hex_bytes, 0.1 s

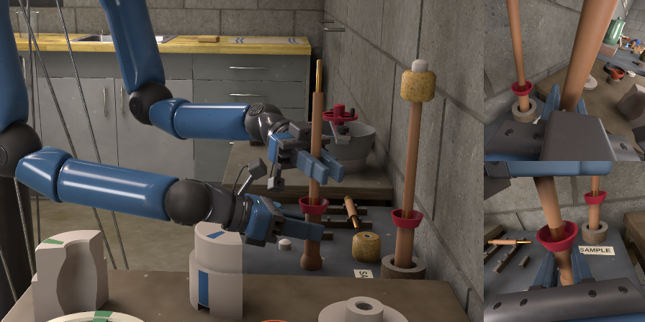R 125 411 1017, 94 28 19, 20 0 -98, 26. L 145 299 980, 45 18 -88, -89 0 -45, 19. Base. Camera 1244, 0 28 96, 100 -1 0

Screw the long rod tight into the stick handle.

800800800800800800FFA7F88068027D57EE815FFD800800800
